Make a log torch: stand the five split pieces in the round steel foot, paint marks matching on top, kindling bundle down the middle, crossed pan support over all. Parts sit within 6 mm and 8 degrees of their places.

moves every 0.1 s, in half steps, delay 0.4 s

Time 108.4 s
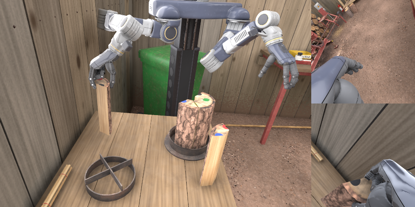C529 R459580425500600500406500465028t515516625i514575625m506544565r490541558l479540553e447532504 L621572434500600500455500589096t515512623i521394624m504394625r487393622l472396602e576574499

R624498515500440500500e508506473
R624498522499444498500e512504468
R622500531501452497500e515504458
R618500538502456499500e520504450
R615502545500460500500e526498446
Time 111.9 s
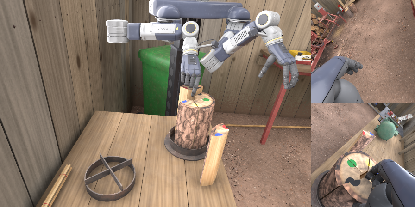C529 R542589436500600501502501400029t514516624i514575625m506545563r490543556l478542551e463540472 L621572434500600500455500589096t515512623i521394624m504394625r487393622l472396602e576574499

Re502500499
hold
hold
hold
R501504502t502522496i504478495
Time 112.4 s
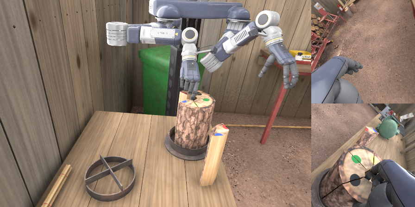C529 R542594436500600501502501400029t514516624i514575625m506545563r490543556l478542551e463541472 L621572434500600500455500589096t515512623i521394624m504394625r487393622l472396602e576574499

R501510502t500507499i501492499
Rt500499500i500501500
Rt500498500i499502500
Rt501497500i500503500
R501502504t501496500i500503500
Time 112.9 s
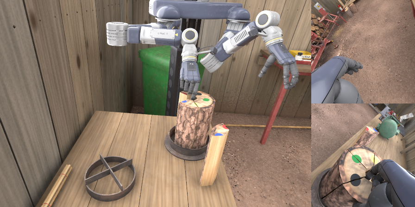C529 R542594436500600500502500400029t513515624i514575625m506545563r490543556l478542551e463542472 L621572434500600500455500589096t515512623i521394624m504394625r487393622l472396602e576574499

R501500504t502495500i501506500m500499505r500498504l500498504
Rt501498500i501504500m500498507r500499504l500499503
Rm500498508r500498507l501498506
R501500504m500500506l501500503
Rm500501504r500500504l500500503
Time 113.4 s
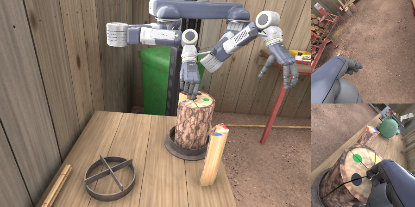C529 R542595436500600500502500400037t514510624i514581625m506545564r490542556l478541552e463542472 L621572434500600500455500589096t515512623i521394624m504394625r487393622l472396602e576574499

Rr500500502l500500502
R501498502r500500502
Rm500500501
R501490502r500500502l501500501
R502478503
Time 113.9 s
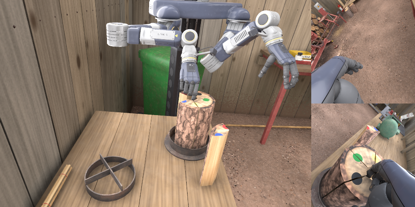C529 R542595437500600500502500400038t514510624i515583625m506544573r490541564l478540558e463542472 L621572434500600500455500589096t515512623i521394624m504394625r487393622l472396602e576574499

R501458502500498500500
R502434499
R504422488500494500500t500499500i500502500e502460503
R509420470500486500500
R514432449500476500500
R519456429500466500500
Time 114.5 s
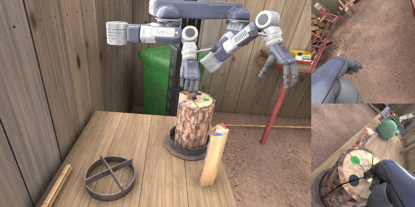C529 R542590436500600500503500400038t514510624i515583625m506544574r490541566l479540559e463540472 L621572434500600500455500589096t515512623i521394624m504394625r487393622l472396602e576574499

R520478409498458501500e516516482
R524494392498452501500e523530473
R526506386497448499500e537536463
R526512386499448498500e548534457
R525518391497450499500
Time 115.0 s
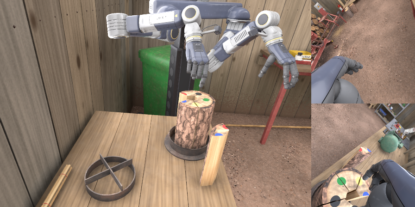C529 R546571422500600501525501403040t514509624i515585625m506544574r490541566l479540559e466536470 L621572434500600500455500589096t515512623i521394624m504394625r487393622l472396602e576574499

R524526399497454499500
R522534415498460501500
R517536433498468501500
R513532452497476499500
R509524470497484499500
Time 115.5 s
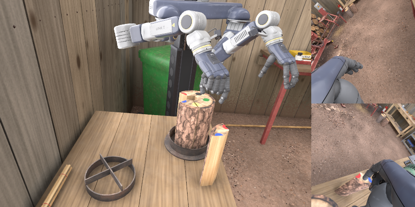C529 R552574391500600501567501425040t514509624i515585625m506544574r490541566l479540559e480545458 L621572434500600500455500589096t515512623i521394624m504394625r487393622l472396602e576574499

R504512485498492501500
hold
R502500503
hold
hold
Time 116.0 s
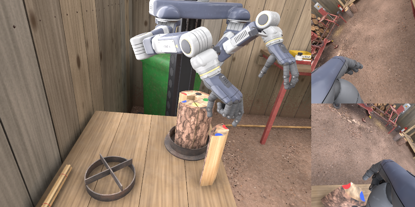C529 R555582375500600500583500444040t514509624i515585625m506544574r490541566l479540559e494549452 L621572434500600500455500589096t515512623i521394624m504394625r487393622l472396602e576574499

R501506504
R501516504
R502526503e498510504
R502532503t500504500i500496500
R502536503t500505500i500495500
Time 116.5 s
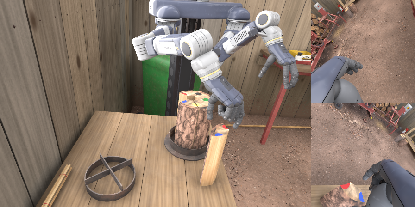C529 R555583375500600500583500444040t514509624i515585625m506544574r490541566l479540559e494549452 L621572434500600500455500589096t515512623i521394624m504394625r487393622l472396602e576574499

R501536504i500495500
R501528504t500504500i500495500
R501518502i500495500
R501508502t500503500i500495500
Rt500504500i500495500
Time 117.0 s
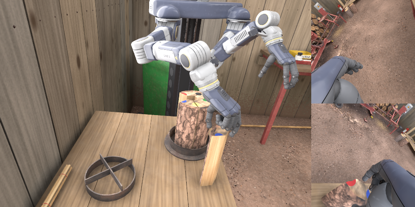C529 R555593375500600500583500444033t514513624i515580625m506544574r490541566l479540559e493554453 L621572434500600500455500589096t515512623i521394624m504394625r487393622l472396602e576574499

Rt501504500i500495500
Rt501500500i501499500
Rt501510499i501490498m500500499r500500499l500500499
Rt502520496i503480495m500500497r500500497l500500497
Rt502528493i503473492
R501492504m500500497r500500497
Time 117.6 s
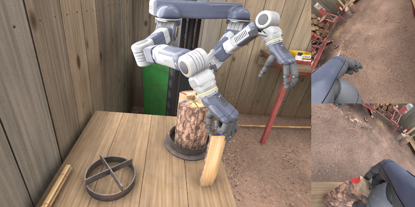C529 R555595375500600500583500444027t515517624i515574625m506544574r490541566l479540559e493555453 L621572434500600500455500589096t515512623i521394624m504394625r487393622l472396602e576574499

R501484504500498500500t503527493i504473492m500500497r500500497l501501498
R497470507499496498500i504473492m500500497l501501498
R492456510499494498500m500500497r500500497l501501498
R477446516498492501500m500500497l500500498
R462444526498488501500m500500497r500501497l500500498e475474505
R444448535500484500500e460478515
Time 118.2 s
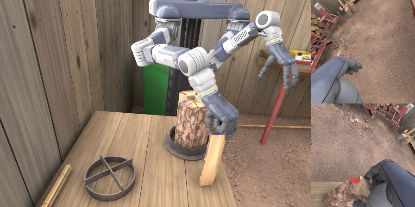C529 R555593375500600500584500445024t515519624i516573625m507544569r490540561l479540555e493554453 L621572433500600500455500589096t515512623i521394624m504394625r487393622l472396602e576574499

R430454543500480500500t502527493m500500497r500501497l500501498e452488523
R415466553500478500500e444496528
R405480560503476501500
R403490563503476501500t501527493m500501499r500501499
R408496567500476500500
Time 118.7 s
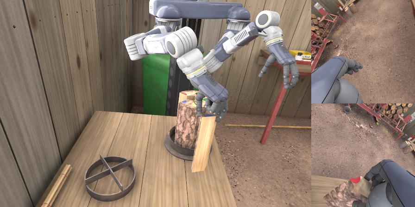C529 R542580382500600499590500457024t515519624i514573625m507544565r490541558l478541552e482550457 L621572434500600500455500589096t515512623i521394624m504394625r487393622l472396602e576574499

R426500572500478500500e449518546
R449502578503478501500e457516546
R477502581503480501500e466518540
R502504581500484500500e473522535
R522504575500488500500e480522531
